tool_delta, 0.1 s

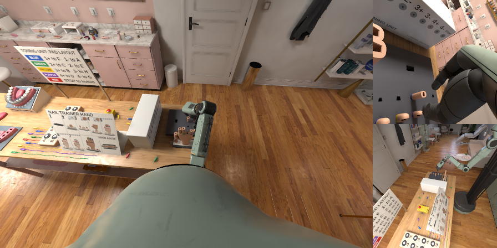R 28 711 558, 14 96 25, -77 -5 63, 17, tips 19 31 148, 20 82 150, 8 53 90, -13 48 79. Base. Head -6 55. Camera 1722, 0 82 57, 100 0 0

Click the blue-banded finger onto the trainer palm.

R494511514494499482499t500500500i500500500m499500499r500501500 B500500500 E499500
